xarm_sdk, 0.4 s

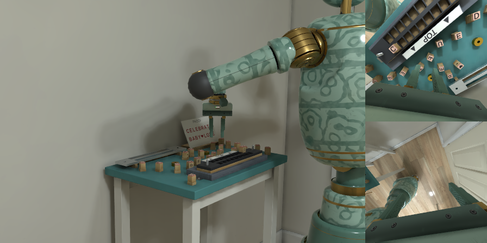R 339 -457 342, 0 0 -100, 0 -100 0, 110. L 429 232 100, -1 0 -100, 65 76 0, 30. Base. Camera -804 1380 438, 77 -61 -17, -62 -78 1
right.set_servo_cartesian([339.0, -457.3, 342.3, 179.9, -0.1, 0.2])
right.set_gripper_position(850)
left.set_servo_cartesian([428.6, 231.9, 99.7, -179.7, -0.4, 139.6])
left.set_gripper_position(231)
base.move(0.0, 0.0, 0.0)

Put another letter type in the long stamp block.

right.set_servo_cartesian([338.8, -457.4, 342.3, 179.9, -0.1, 0.2])
left.set_servo_cartesian([477.0, 266.5, 67.4, -179.9, -0.2, 162.3])
